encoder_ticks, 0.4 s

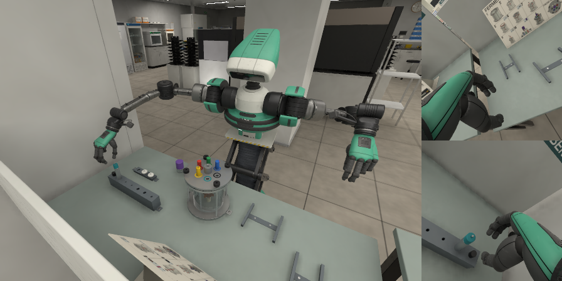R joints 122 79 -121 81 91 -42 8, 583 -525 168, 7 -1 -100, 99 -8 7, 34, tips 15 22 124, 24 71 125, 7 72 125, -10 41 66, -21 39 59. L joints 120 122 -86 132 89 -76 11, 340 440 263, 0 -1 -100, -100 -1 0, 46, tips 15 -16 124, 24 -77 125, 6 -77 125, -10 -40 66, -22 -39 60. Torso joints 216. Base. Camera 1019 253 703, -76 -40 -51, -46 89 -1
3441,2943,677,2965,3080,1568,2133,34,15,22,124,24,71,125,7,72,125,-10,41,66,-21,39,59,3409,3435,1065,3550,3066,1180,2171,46,15,-16,124,24,-77,125,6,-77,125,-10,-40,66,-22,-39,60,216,0,0,2048

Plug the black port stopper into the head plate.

3381,2934,666,2954,3075,1642,2143,34,15,22,124,24,71,125,7,72,125,-10,40,66,-21,39,60,3409,3435,1065,3550,3066,1180,2171,46,15,-17,124,24,-77,125,6,-77,125,-10,-41,66,-21,-39,60,216,0,0,2048
